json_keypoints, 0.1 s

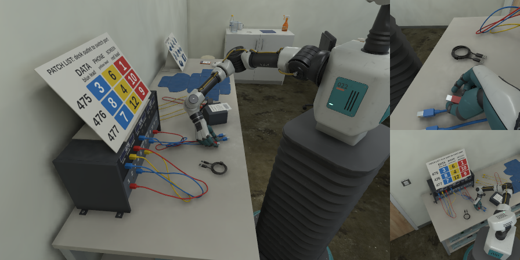R 231 -398 14, -51 41 -76, 71 70 -11, 12, tips 15 27 124, 16 64 125, 6 44 74, -10 40 66, -21 39 59. Base. Camera 810 200 683, -49 -65 -58, -80 60 0
{"arm": {"points": [292.1, -446.9, 105.3, 219.5, -409.3, 16.0, 242.2, -387.1, 12.6], "thumb": [15.2, 26.7, 124.0], "index": [16.4, 63.8, 124.9], "middle": [6.5, 43.6, 74.0], "ring": [-9.9, 40.3, 65.9], "little": [-21.4, 38.8, 59.5]}, "base": [0.0, 0.0, 0.000]}

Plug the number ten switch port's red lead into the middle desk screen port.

{"arm": {"points": [300.0, -455.7, 102.9, 226.7, -419.3, 13.5, 250.6, -396.0, 9.8], "thumb": [15.1, 26.8, 124.0], "index": [14.8, 67.5, 125.8], "middle": [6.1, 43.1, 73.8], "ring": [-10.0, 40.1, 65.8], "little": [-21.1, 38.9, 59.1]}, "base": [0.1, -0.1, 0.000]}
